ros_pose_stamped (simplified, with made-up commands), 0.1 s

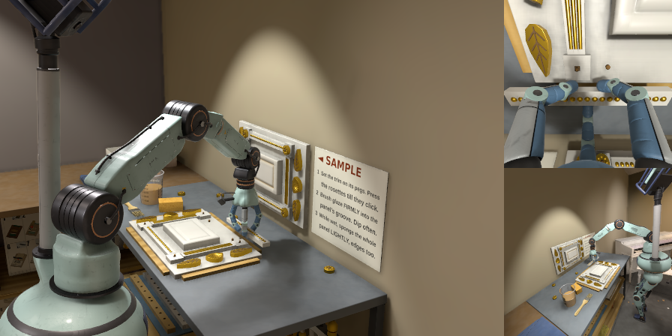R 557 303 67, -1 -1 -100, 50 87 -1, 35, tips 0 -25 146, 22 11 146, -24 13 147. Base. Camera -225 -1157 755, 46 84 -27, 88 -48 1
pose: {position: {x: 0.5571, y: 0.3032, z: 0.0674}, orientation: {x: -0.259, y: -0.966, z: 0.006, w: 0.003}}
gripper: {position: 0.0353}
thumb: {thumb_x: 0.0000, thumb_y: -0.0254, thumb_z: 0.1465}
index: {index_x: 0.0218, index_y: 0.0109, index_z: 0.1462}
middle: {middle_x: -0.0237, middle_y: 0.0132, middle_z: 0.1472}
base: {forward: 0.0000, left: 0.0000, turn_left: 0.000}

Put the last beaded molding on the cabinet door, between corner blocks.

pose: {position: {x: 0.5409, y: 0.3552, z: 0.0674}, orientation: {x: -0.258, y: -0.966, z: 0.005, w: 0.004}}
gripper: {position: 0.0204}
thumb: {thumb_x: 0.0000, thumb_y: -0.0211, thumb_z: 0.1452}
index: {index_x: 0.0148, index_y: 0.0100, index_z: 0.1442}
middle: {middle_x: -0.0151, middle_y: 0.0087, middle_z: 0.1444}
